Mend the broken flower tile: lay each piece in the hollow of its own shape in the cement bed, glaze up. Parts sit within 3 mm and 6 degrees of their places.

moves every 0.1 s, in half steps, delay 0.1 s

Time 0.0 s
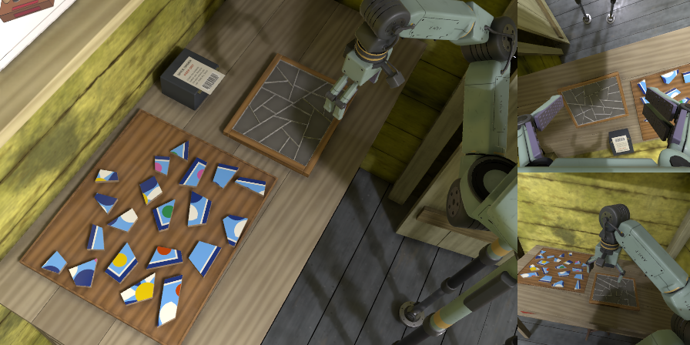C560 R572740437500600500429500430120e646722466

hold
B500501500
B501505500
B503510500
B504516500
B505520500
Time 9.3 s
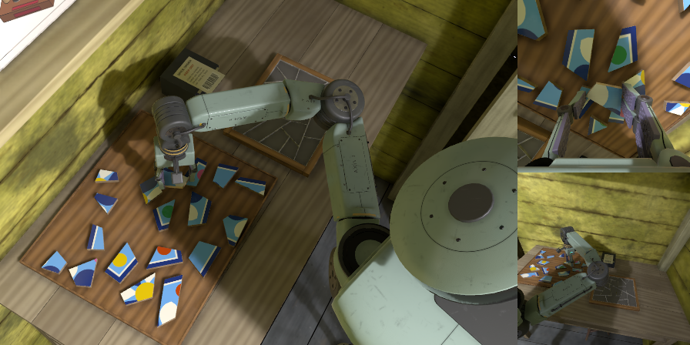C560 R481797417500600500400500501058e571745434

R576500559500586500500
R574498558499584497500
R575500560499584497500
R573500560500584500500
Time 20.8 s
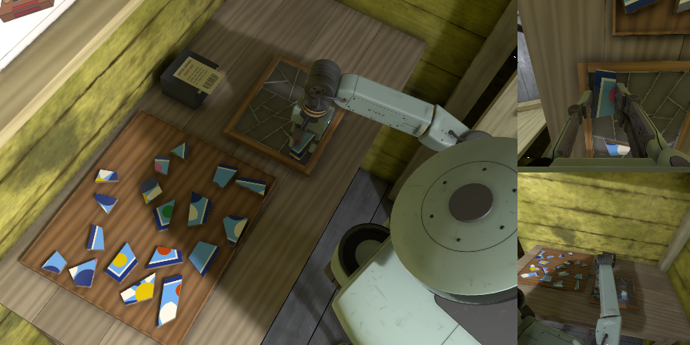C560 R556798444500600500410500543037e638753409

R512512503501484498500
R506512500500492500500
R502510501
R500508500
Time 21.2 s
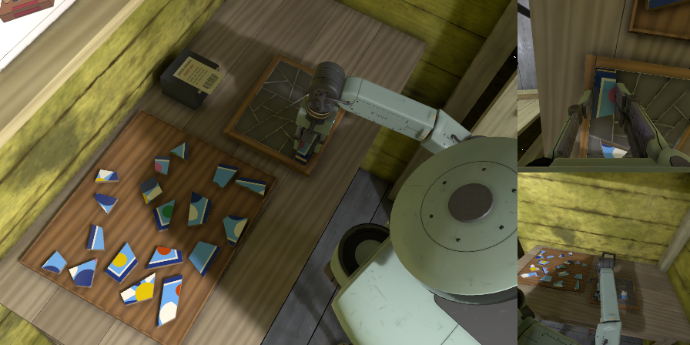C560 R558801444500600500407500536037e640755409

hold
hold
R500500500
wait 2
R500506500
R500512500
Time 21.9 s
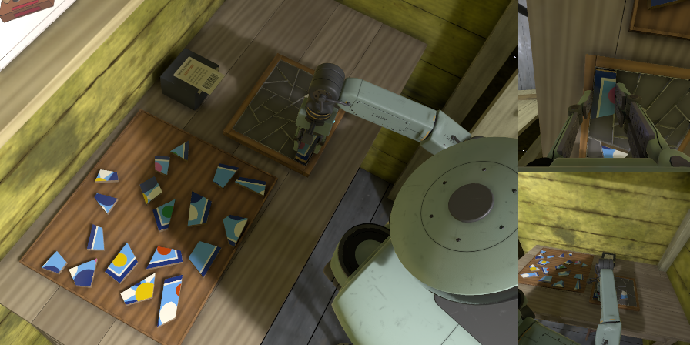C560 R558802444500600500407500536037e640756409

R500514500
R500512500
R500508500
R500504500
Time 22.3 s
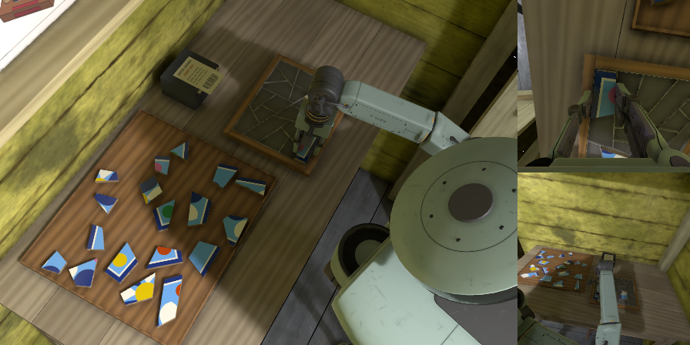C560 R558805444500600500407500536037e640757409

hold
R500500500
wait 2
R500500500500498500510
R500500500500500500504
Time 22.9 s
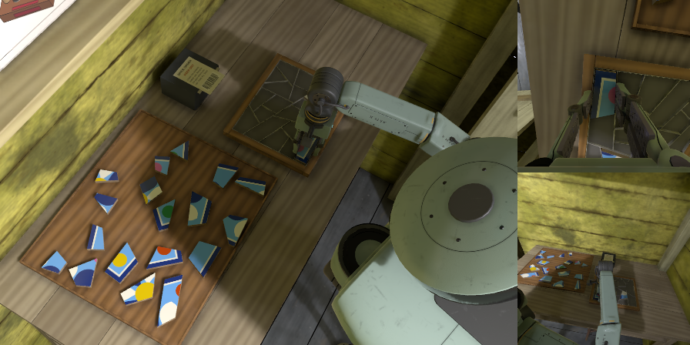C560 R558805444500600500406500535037e640757409

R500500500500500500500
hold
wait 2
R500492500
R498484499
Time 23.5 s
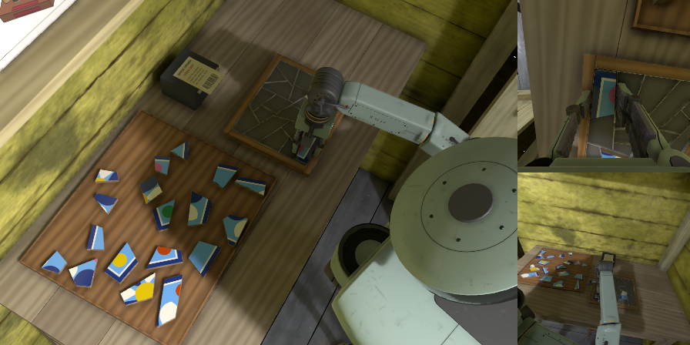C560 R558805444500600500406500535041e640757409

R489476491
R476472479500500500535
R453474457
R429478435
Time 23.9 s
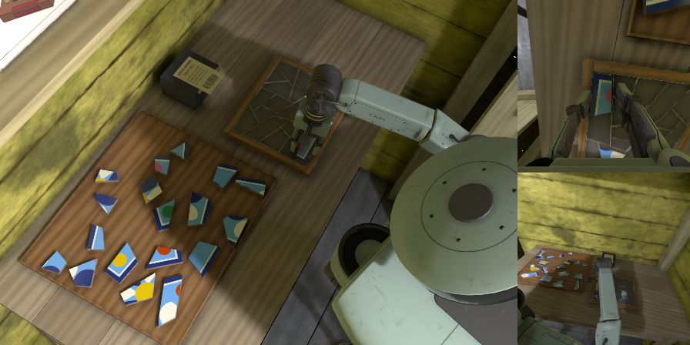C560 R554799441500600500406500535043e637753411

R412486419
R402492411
R399496408
R399498409500502500500
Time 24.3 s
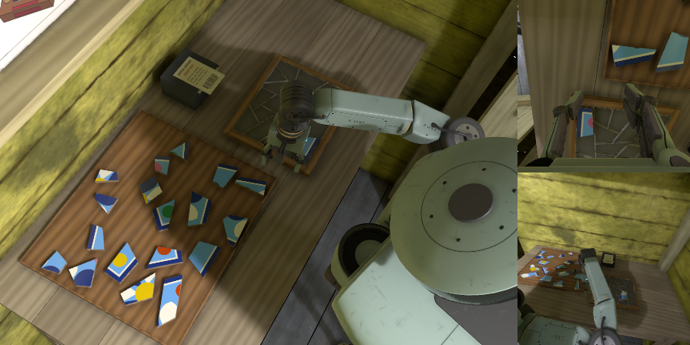C560 R535797423500600500406500535075e622746421

R397500407
R396502406
R397502407e369476536
R397500409e359498534
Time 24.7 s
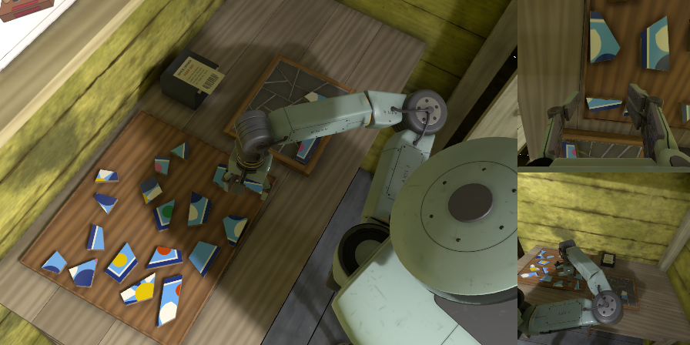C560 R513797403501600501407501536076e596738430

R396500406e354496521
R397502409e350506508
R397504409e349518499
R402510413
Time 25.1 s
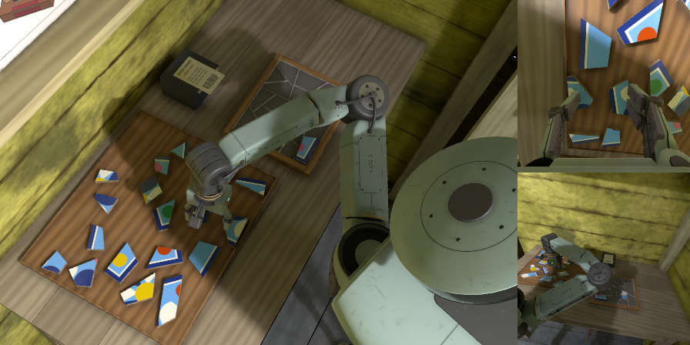C560 R491797383501600501407501536076e562739432

R423516430499502502500
R441518448
R463518470
R479520483
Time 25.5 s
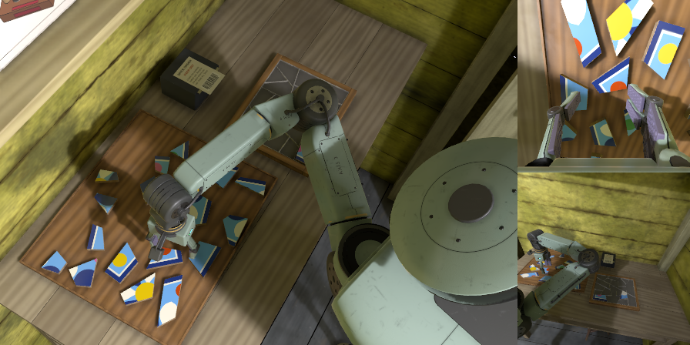C560 R476800369501600501407501537076e544739427

R490518494
R496512499
R500508500
R500506500
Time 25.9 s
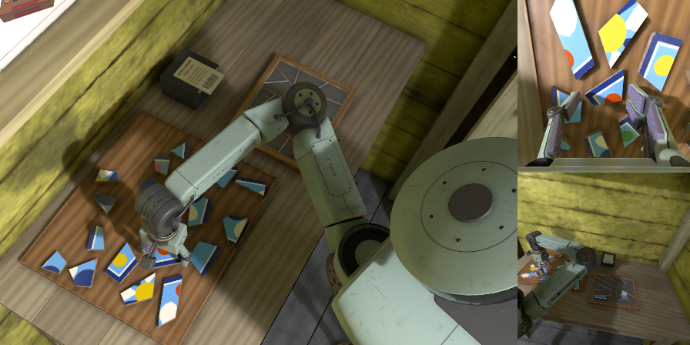C560 R474803368500600500407500537076e543740427

hold
hold
hold
R500508500
R500516500
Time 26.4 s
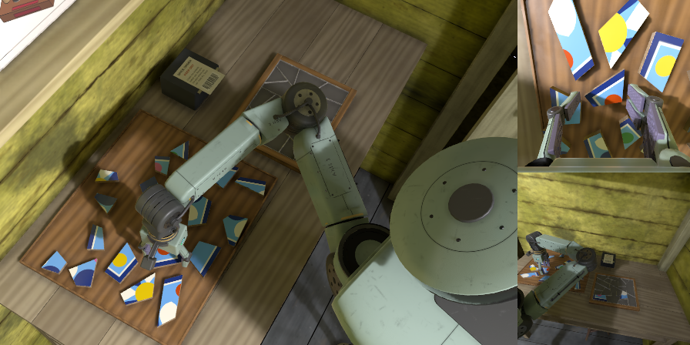C560 R474804368500600500407500537076e543741427

R500516500
R500510500
R500506500
R500506500
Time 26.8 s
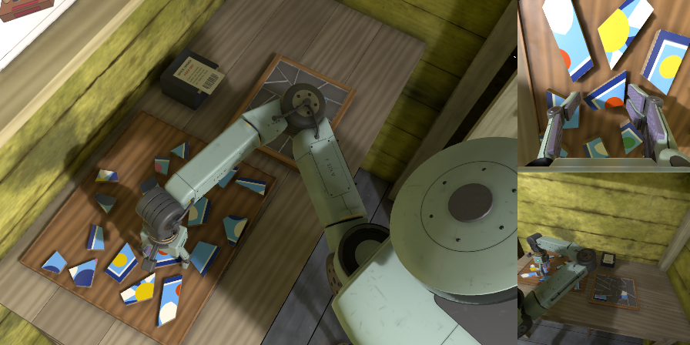C560 R474807368500600500407500537076e542742427

hold
hold
R500500500500500500487
hold
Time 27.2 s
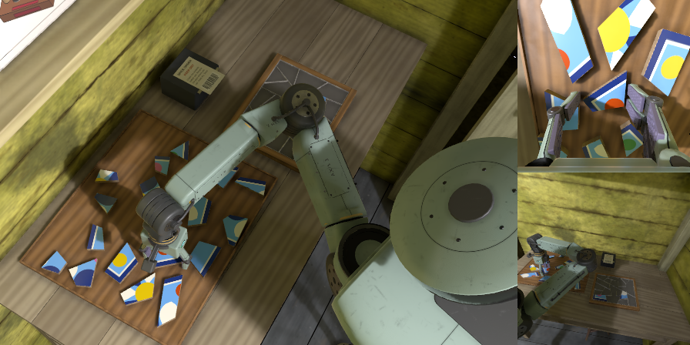C560 R474808368500600500407500537076e542742427

hold
hold
hold
hold
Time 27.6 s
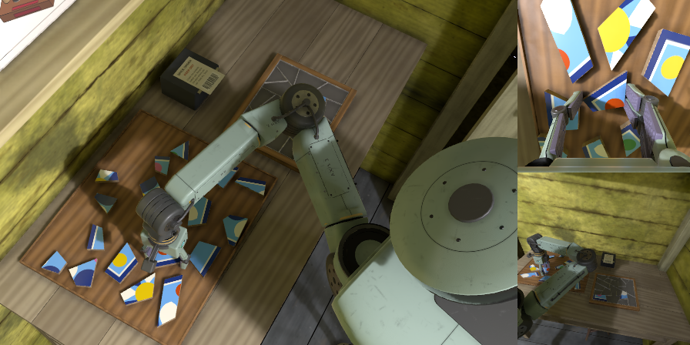C560 R474808368500600500407500537068e542742427

hold
hold
R502492501
R502484501
R503472508500504500500
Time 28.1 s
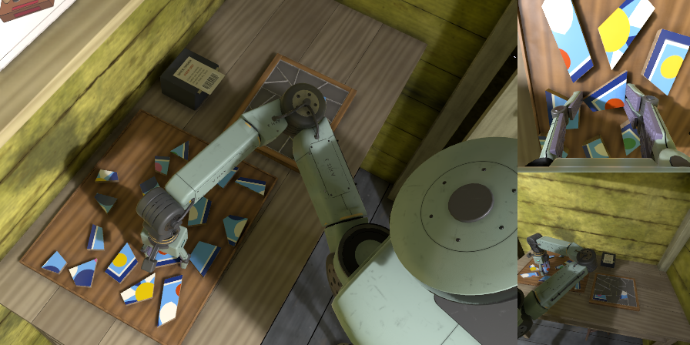C560 R475806368500600500407500537068e543742427

R508466518500514500500
R522464548500534500500
R534468576500552500500e578488521
R545476602500568500500e594516529
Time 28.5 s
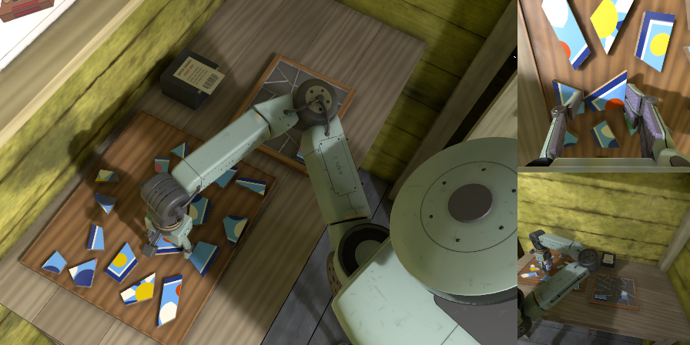C560 R479799377500600500418500557068e553738429

R551486613500578500500e602520526
R554494617500582500500
R553496619501584498500
R553500619501582498500
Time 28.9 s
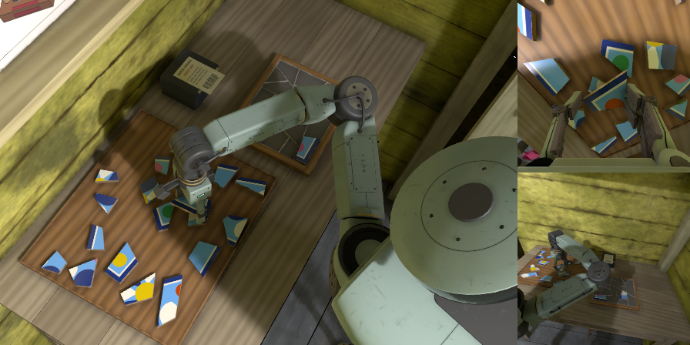C560 R490797402500600499465500593068e575740433

R555500621501582498500
R555500619502584501500
R552500616502582501500
R555500621501582498500
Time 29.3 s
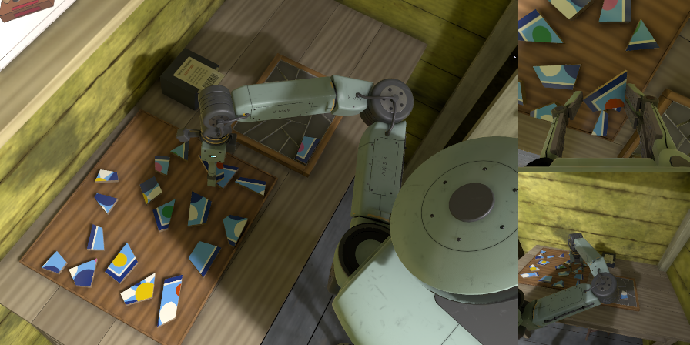C560 R501797428499600500526501597068e592738431

R555500619501582498500
R552502616503580499500
R547504608502574501500e525514497
R538508589502560501500e517534507
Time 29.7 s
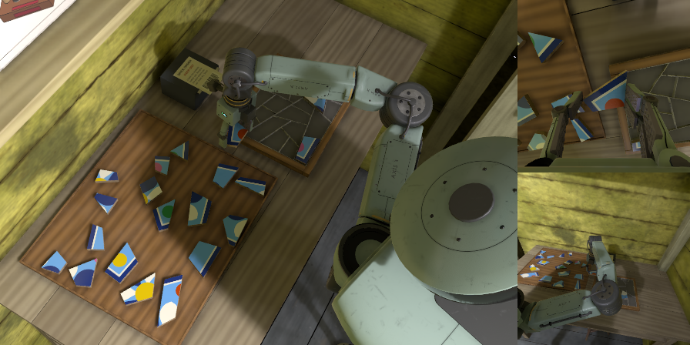C560 R513797453500600499576501566068e600738429

R528514563503544499500e510528506
R517514539503528499500
R510514523500516500500
R504512510500508500500
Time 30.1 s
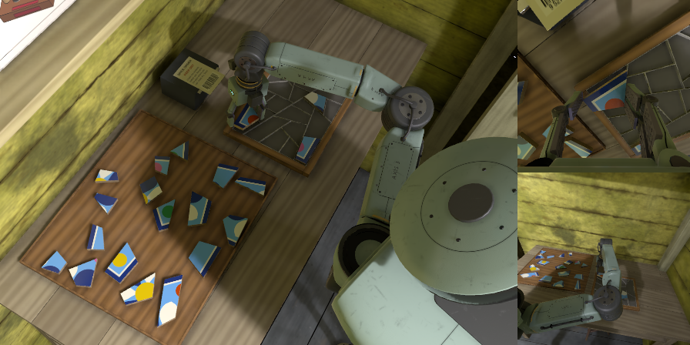C560 R517800463500600500589500546068e601743430

R500512504
R498508499
hold
hold
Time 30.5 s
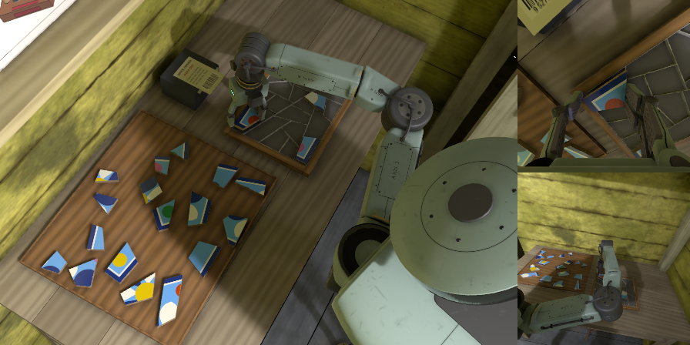C560 R517802464500600500590500544068e601743430

R500500500
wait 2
R500506500
R500514500
R500516500
R501510498
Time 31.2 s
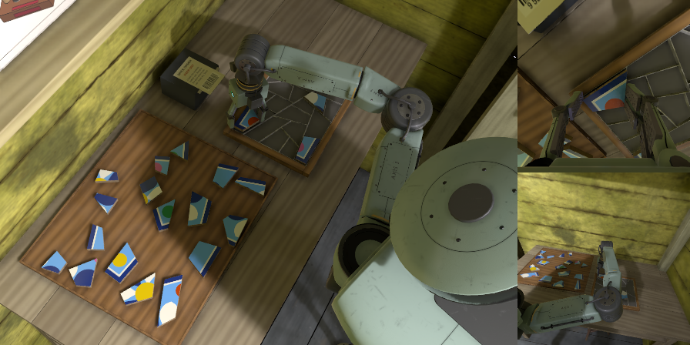C560 R517804464500600500590500544068e601744430

R501506498
R500504500
hold
hold
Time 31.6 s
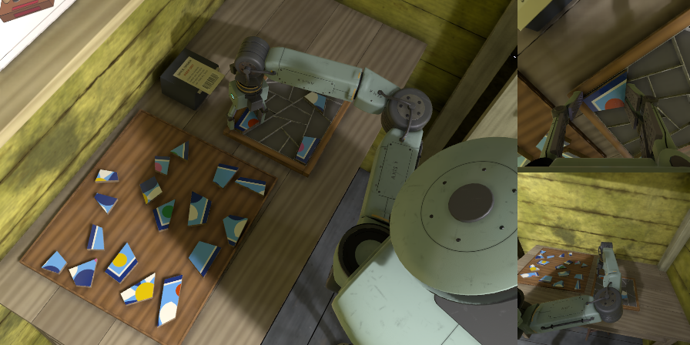C560 R517805464500600500590500544068e602745430

R500500500
hold
R500500500500500500510
R500500500500500500504
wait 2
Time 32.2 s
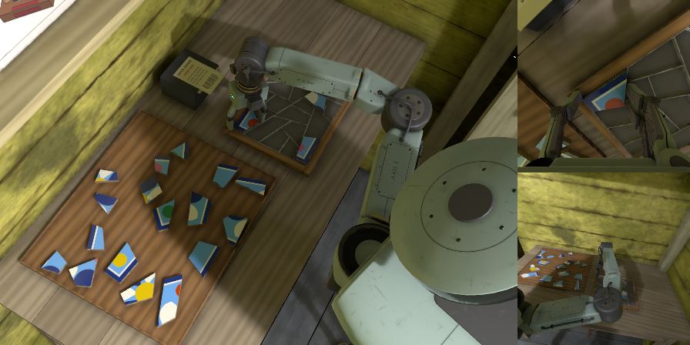C560 R518805464500600500590500544072e602745430

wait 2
R498492499
R499484497
R494476489
R484472476500500500509
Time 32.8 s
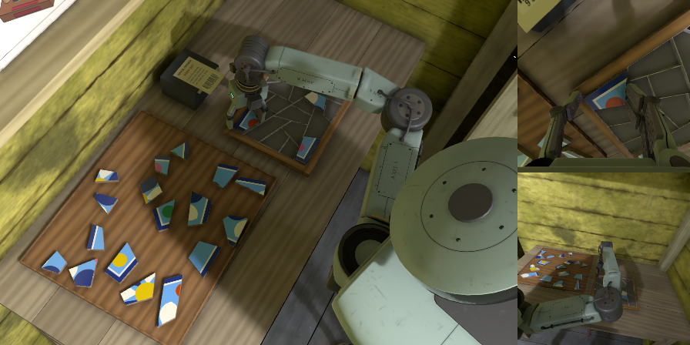C560 R517803463500600500590500544072e601743430

R466472452500498500500
R449476428
R435484409500498500500
R425490396500496500500
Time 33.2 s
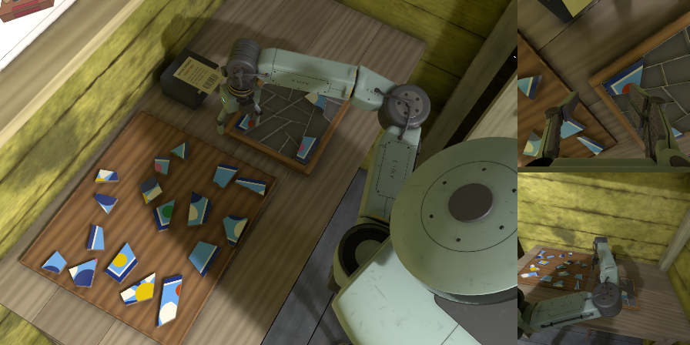C560 R509798451500600500589500545081e596739430

R422494389e435508517
R424498389500496500500e428518518
R421502391e420506511
R423500391498498499500e413492502
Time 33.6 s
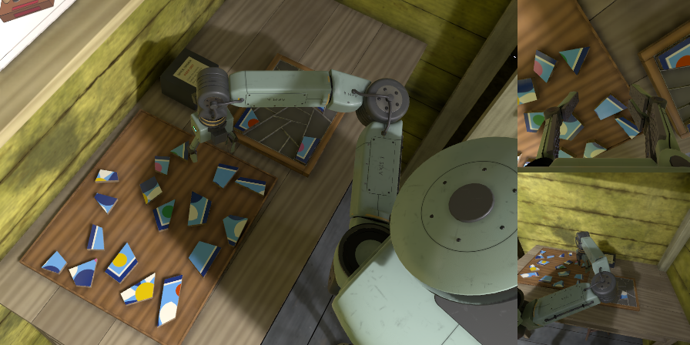C560 R493797428500600501588499548081e580739432

R422500389497496501500
R423500391
R423500391499498502500e395514492
R422500389500496500500e387524487
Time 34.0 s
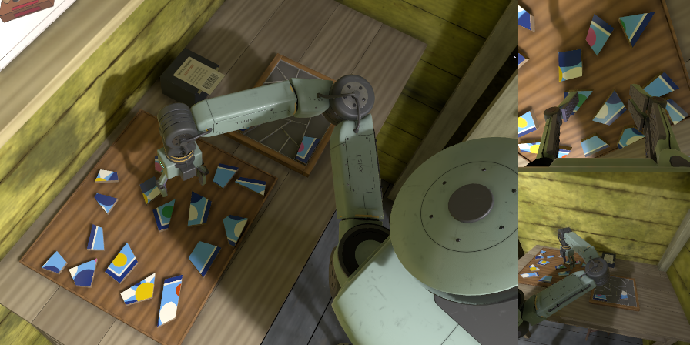C560 R476797404500600500587500549081e559739431

R423502391e389512475
R422502389
R426506395499498502500
R430510401499496502500
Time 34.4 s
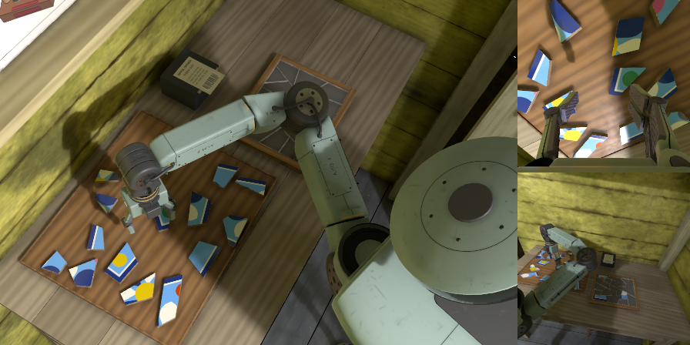C560 R459797380501600500586499551081e535739423

R443516421
R459518442499498502500
R477520471
R487518484
